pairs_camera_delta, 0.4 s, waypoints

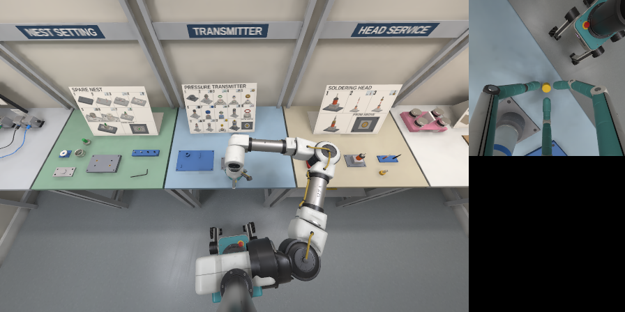R 2 137 931, 0 45 90, -90 38 -19, 28, tips 0 -21 199, 17 10 199, -18 10 199. Base. Camera 1778, 0 -45 -90

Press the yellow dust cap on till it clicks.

position x=+1 y=+4 z=+9 grip=-2 thumb thumb_x=+0 thumb_y=+1 thumb_z=+0 index index_x=+0 index_y=+0 index_z=+1 middle middle_x=+1 middle_y=+0 middle_z=+1 | base forward=+0 left=+0 turn_left=+0.0
